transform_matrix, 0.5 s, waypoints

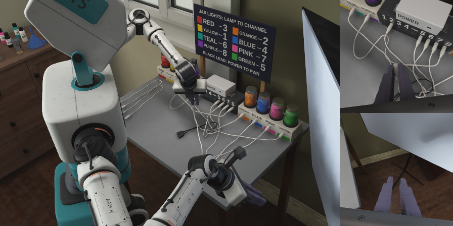R 470 -350 952, 65 0 -76, 0 -100 0, 17. L 476 249 885, 24 39 -89, 89 -46 4, 10. Base. Camera 120 -908 1801, 16 77 -62, 96 -27 -9
right matrix: 0.763 -0.002 0.647 0.470 -0.003 -1.000 0.001 -0.350 0.647 -0.003 -0.763 0.952; gripper: 0.017
left matrix: 0.391 0.888 0.241 0.476 0.798 -0.458 0.392 0.249 0.458 0.039 -0.888 0.885; gripper: 0.010
base: 0.000 0.000 0.000

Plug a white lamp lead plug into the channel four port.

right matrix: 0.763 -0.003 0.647 0.471 -0.003 -1.000 0.000 -0.350 0.647 -0.002 -0.763 0.952
left matrix: 0.688 0.481 0.544 0.542 0.382 -0.877 0.293 0.324 0.618 0.006 -0.786 0.843; gripper: 0.000
